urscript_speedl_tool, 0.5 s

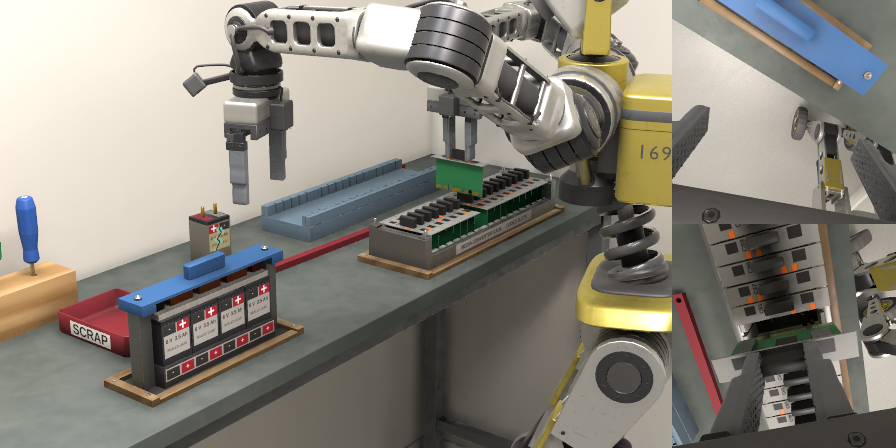R 219 519 1957, 3 100 4, 77 0 -63, 31. L -106 423 1441, 0 100 0, 35 0 94, 110. Base. Camera 687, 0 32 95, 100 1 0

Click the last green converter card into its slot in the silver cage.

speedl(in_tool([0.000, 0.000, 0.024, 0.02, 0.00, -0.02]), a=5) # right
rq_move(254) # right
speedl(in_tool([0.000, 0.000, 0.000, 0.00, 0.00, 0.00]), a=5) # left
rq_move(0) # left
set_base([0.000, 0.000, 0.000])
